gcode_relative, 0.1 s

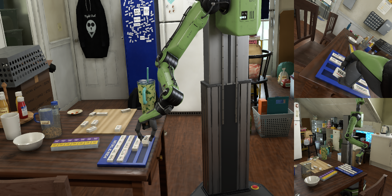R 290 -546 105, -2 -10 -99, -43 -90 10, 21, tips 15 29 124, 24 66 125, 6 64 125, -11 43 55. Base. Camera 1534 -739 653, -95 16 -28, 18 98 -7

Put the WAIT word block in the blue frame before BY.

G91 G1 X-12.8 Y-15.2 Z-9.2 A-0.1 B0.9 C2.6 S6.8
